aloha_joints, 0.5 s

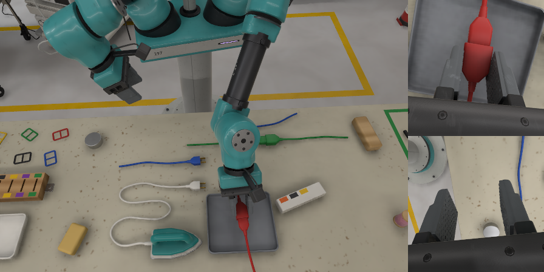R joints -4 22 110 5 46 -84, 544 -234 215, 4 40 -92, 100 -10 0, 50. L joints -18 65 80 -82 24 81, 843 -28 63, 58 -5 -81, -9 -100 -1, 29. Camera 1051 -145 730, -54 9 -84, 20 98 -3
[-0.309, 1.126, 1.396, -1.434, 0.416, 1.407, 0.31, -0.073, 0.378, 1.914, 0.081, 0.803, -1.463, 0.53]

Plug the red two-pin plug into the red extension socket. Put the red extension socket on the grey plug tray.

[-0.298, 1.141, 1.401, -1.486, 0.405, 1.453, 0.00, -0.073, 0.378, 1.914, 0.081, 0.803, -1.463, 0.53]
